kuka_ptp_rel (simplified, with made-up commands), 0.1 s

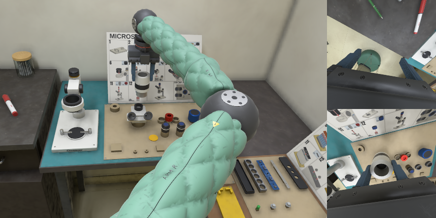R joints 97 34 -93 65 95 -92 17, 994 -290 177, 0 0 -100, 24 -97 0, 56. L joints 90 53 -71 117 -82 106 -85, 671 238 255, 0 0 -100, 50 -87 0, 110. Torso joints 565. Camera 117 -381 680, 81 0 -59, 7 -99 10

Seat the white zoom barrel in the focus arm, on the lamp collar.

R: PTP_REL {A1 0.93, A2 0.25, A3 0.03, A4 2.33, A5 0.65, A6 -0.57, A7 2.11}
R: GRIP(45.6)
